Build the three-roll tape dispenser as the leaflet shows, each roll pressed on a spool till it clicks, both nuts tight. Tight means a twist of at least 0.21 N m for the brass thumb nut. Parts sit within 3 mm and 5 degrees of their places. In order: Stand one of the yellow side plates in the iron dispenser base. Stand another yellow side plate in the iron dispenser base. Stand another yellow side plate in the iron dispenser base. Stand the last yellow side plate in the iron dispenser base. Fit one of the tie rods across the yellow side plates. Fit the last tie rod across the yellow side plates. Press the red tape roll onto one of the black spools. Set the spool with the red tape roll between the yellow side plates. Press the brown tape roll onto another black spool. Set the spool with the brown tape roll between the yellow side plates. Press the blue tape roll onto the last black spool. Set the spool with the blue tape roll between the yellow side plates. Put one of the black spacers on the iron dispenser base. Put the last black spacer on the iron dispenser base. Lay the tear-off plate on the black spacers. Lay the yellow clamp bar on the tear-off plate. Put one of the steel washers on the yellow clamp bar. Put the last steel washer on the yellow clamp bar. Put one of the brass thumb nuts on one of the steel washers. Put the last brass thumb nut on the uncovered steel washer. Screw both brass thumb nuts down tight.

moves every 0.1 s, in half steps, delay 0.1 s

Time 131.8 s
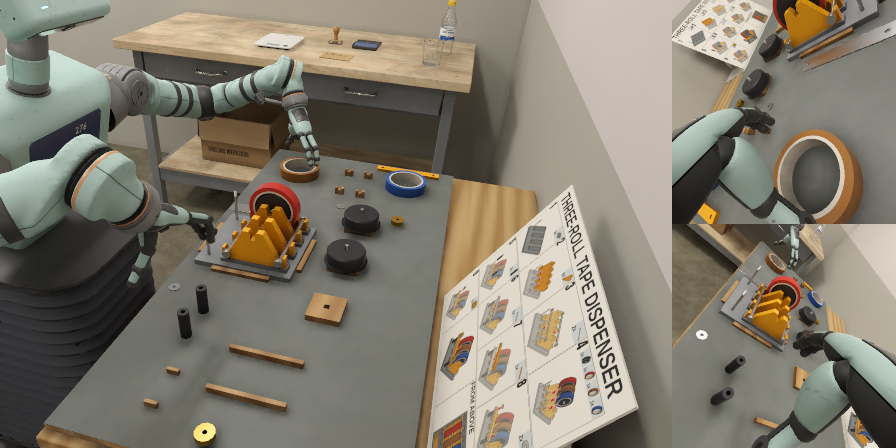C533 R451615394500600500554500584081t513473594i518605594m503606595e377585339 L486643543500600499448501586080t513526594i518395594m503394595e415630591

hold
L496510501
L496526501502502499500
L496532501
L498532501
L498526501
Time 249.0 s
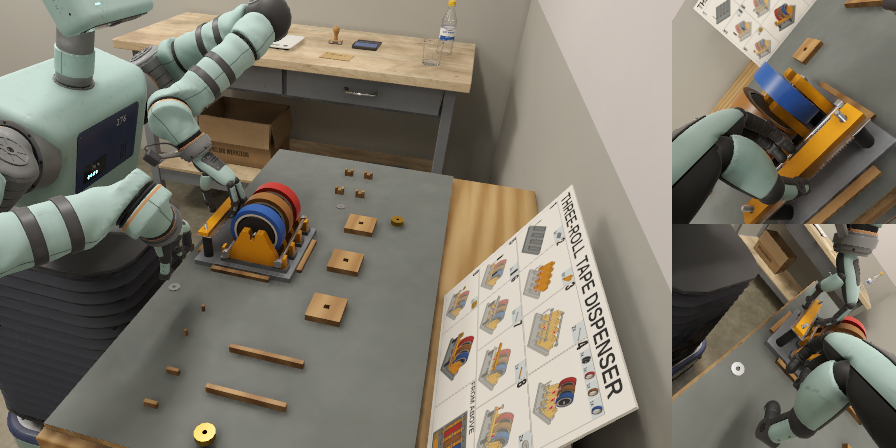C533 R443638419501600499516500599021t514516591i514564591m505537562e385590349 L453637465500600502403499524028t512482605i519441605m505441605e469558523

R478540538500478500500 Le514524506
R489516520t500499500 Le531554514
Rt499499499i500497499e507498502 Le535574513
Rt500500499i500499500 Le532580509
R497498503500498500500t500501499i500498499 L499494502e526570511
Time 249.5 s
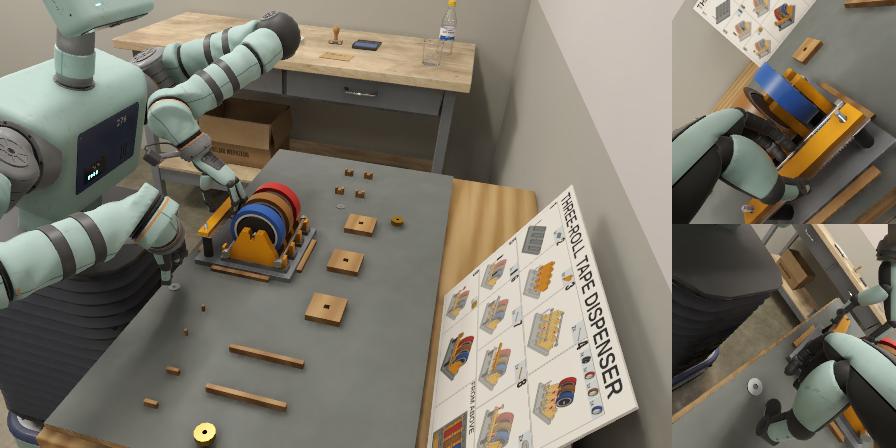C533 R439646425501600500504500600019t514517591i514560591m505537562e391597350 L453637466499600502403499524030t513482605i520439605m505440605e474567525

R493510511500492500500t500501500i500501500 L497484503e514534511
R491518517500490500500 L494468502e500494508
R491512513500494500500i500501501 L492450502
L497442509499504498500
L509458529500516500500
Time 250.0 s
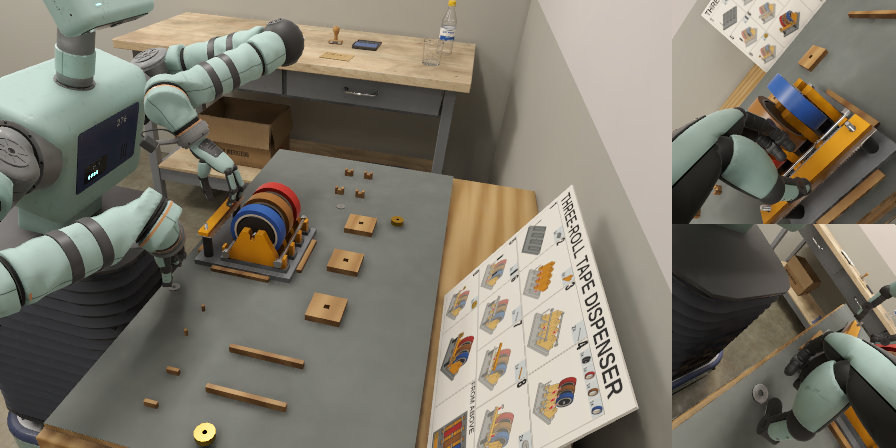C533 R438649428500600500498500600018t514518590i514561591m505537562e393600350 L452629466500600502403499525030t513482605i520439605m505440605e476570527

L520478546498526501500
L521488544498524501500e516554581
L516492533500518500500
L509494524502514499500e508552541
L504494522504514499500e520642511
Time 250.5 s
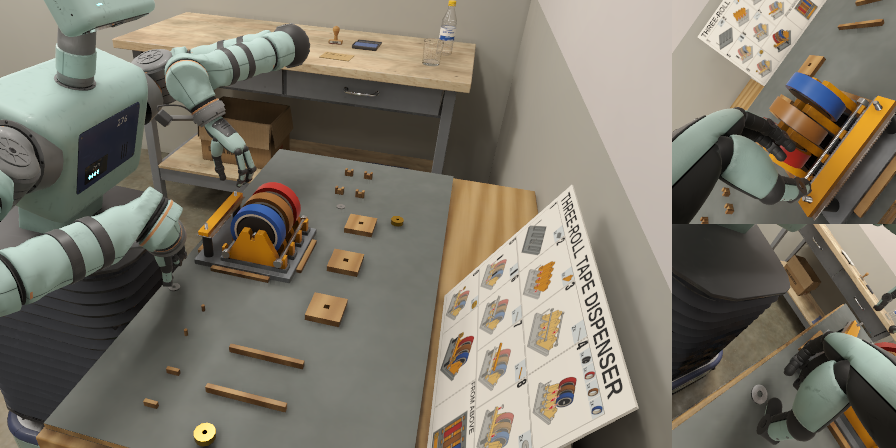C533 R438649428500600500498500600018t514518590i514561592m505537562e393600350 L457624475500600501410500543030t513482605i520439605m505440605e478576545

L514492527502518499500e512724490
L521494523498514501500e493678492
L512498511498506501500e490576495
Le497518497
hold
